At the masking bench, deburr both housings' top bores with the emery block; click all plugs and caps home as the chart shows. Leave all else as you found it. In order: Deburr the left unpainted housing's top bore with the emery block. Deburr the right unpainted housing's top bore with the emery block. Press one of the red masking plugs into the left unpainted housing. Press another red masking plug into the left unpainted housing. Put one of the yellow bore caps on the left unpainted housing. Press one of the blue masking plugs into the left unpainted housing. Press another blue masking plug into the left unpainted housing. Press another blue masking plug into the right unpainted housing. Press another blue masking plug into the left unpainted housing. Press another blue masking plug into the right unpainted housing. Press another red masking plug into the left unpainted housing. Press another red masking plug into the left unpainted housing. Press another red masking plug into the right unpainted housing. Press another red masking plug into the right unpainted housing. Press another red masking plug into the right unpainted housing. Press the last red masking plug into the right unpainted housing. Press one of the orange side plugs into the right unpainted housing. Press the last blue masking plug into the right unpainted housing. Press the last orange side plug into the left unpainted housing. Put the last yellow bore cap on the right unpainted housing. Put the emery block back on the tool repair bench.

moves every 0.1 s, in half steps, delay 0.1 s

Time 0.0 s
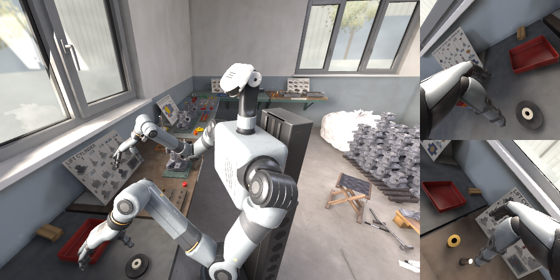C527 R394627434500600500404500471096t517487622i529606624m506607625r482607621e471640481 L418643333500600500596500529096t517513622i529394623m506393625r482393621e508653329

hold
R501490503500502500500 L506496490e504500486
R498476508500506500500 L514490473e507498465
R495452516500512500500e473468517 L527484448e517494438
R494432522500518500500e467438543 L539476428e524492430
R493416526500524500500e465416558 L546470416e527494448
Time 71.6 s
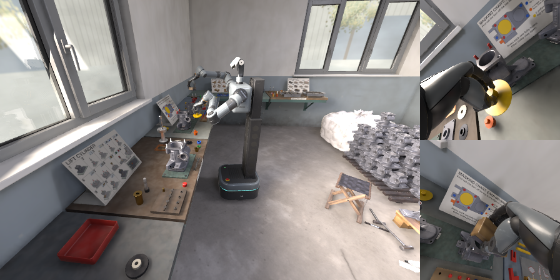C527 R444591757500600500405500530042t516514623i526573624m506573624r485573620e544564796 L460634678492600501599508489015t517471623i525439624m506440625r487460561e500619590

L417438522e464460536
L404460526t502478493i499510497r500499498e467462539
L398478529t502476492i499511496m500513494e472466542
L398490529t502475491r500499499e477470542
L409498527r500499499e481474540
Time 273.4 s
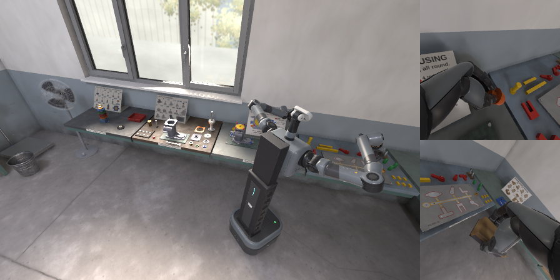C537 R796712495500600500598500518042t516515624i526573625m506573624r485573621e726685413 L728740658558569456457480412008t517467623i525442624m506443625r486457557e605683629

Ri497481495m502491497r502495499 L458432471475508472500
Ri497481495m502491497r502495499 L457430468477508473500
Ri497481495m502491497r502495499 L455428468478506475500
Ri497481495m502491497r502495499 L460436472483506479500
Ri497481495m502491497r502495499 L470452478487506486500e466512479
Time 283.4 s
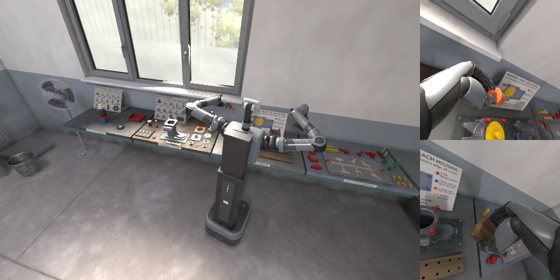C537 R710712600500600500574500567042t516515624i526573625m506573624r485573621e693686494 L563717688590539480490474404008t517467623i524442624m506443624r486457557e467683599

Ri497481495m502491497r502494499 L529508497500510500500e514490523
Ri497481495m502491497r502494499 L535506495500510500500
Ri497481495m502491497r502494498 L535508494500510500500
Ri497481495m502491497r502494498 L538508493500512500500
Ri497481495m502491497r502494498 L541510491500512500500
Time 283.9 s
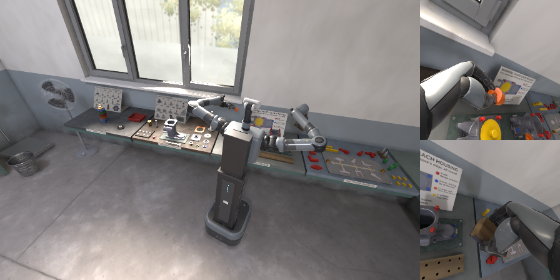C537 R710712600500600500574500567042t516514624i526573625m506573624r485573620e693686494 L573720686587539471480474406008t517467623i524442624m506443624r486457557e472681607

Ri497481495m502491497r502495499 L542512490500512500500e513510530
Ri497481495m502491497r502495499 L540512489500512500500e509518526
Ri497481495m502491498r502495499 L539514486498510499500e509526526
Ri497481495m502491498r502495499 L538510488501508498500e507532525
Ri497481495m502491497r502495499 L536510487501508498500e504538521
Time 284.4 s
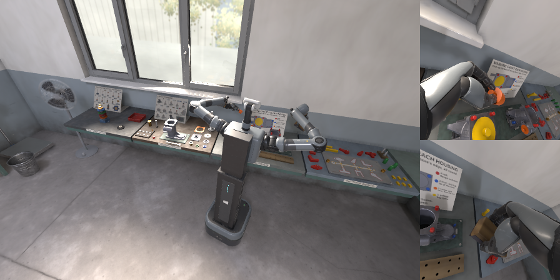C537 R710712600500600500574500567042t516515624i526573625m506573624r485573621e693686494 L584723683584539462470474408008t517467623i524442624m506443624r486457557e475687615

Ri497481495m502491497r502495499 L531508489500508500500e506540522
Ri497481495m502491497r502494499 L527504492e505546519
Ri497481495m502491497r502494499 L519502497501502498500e499556513
Ri497481495m502491497r502494499 L508500501501498498500e497560507
Ri497481495m502491497r502494498 L496496509501496498500e495562502
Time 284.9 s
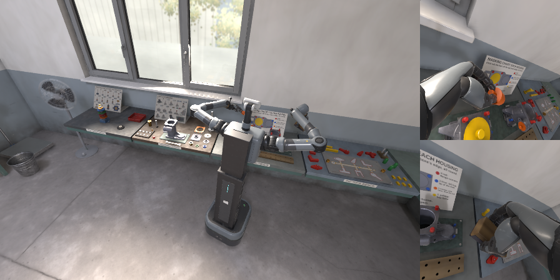C537 R710712600500600500574500567042t516515624i526573625m506573624r485573621e693686494 L590725682582539459467474409008t517467623i524442624m506443624r486457557e475697618

Ri497481495m502491497r502494498e500498500 L483494514500492500500e493566495
Ri497481495m502491497r502494499 L469494521500488500500e488560486
Ri497481495m502491497r502495499 L456496527498484499500e490558483
Ri497481495m502491498r502495499 L446496529501482498500e488550477
Ri497481495m502491498r502494499 L440496528501482498500e485534474
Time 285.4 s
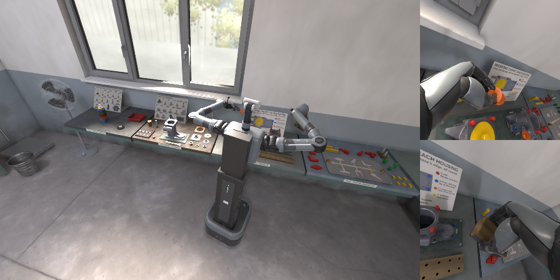C537 R710712600500600500574500567042t516515624i526573625m506573624r485573621e693686494 L583724688586539468477474406008t517467623i524442624m506443624r486457557e473713616

Ri497481495m502491497r502494499 L441498527500482500500e485526474
Ri497481495m502491497r502494499 L445498522500484500500e488520477
Ri497481495m502491497r502494498 L451500518500486500500e488514477
Ri497481495m502491497r502494498 L461500514500490500500e492512483
Ri497481495m502491497r502494498 L472500510500492500500e493508486
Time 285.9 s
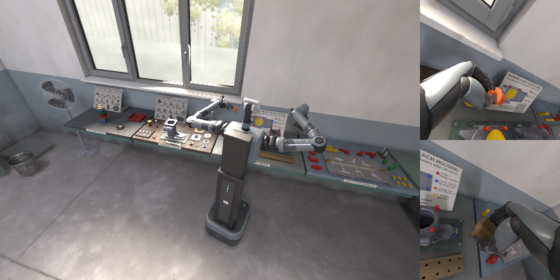C537 R710712600500600500574500567042t516514624i526573625m506573624r485573620e693686494 L567723695590538482492474404008t517467623i524442624m506443624r486457557e468721608

Ri497481495m502491497r502495499 L480500507e498504495
Ri497481495m502491497r502495499
Ri497481495m502491497r502495499
Ri497481495m502491497r502495499
Ri497481495m502491497r502495499
Ri497481495m502491497r502495499
